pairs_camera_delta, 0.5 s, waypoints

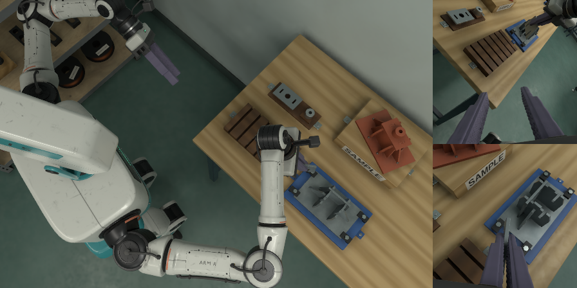R 262 66 1022, 49 31 81, -17 95 -26, 5. L -128 -206 1023, 61 66 44, 2 54 -84, 53. Base. Camera 1155, 0 -27 -96

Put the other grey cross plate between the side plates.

R: position x=+93 y=+107 z=-40 rotation rx=-0.2 ry=+8.8 rz=+30.9 grip=-5 | L: position x=-1 y=+0 z=+0 rotation rx=-0.1 ry=+0.1 rz=+0.0 | base forward=+0 left=+0 turn_left=+0.0
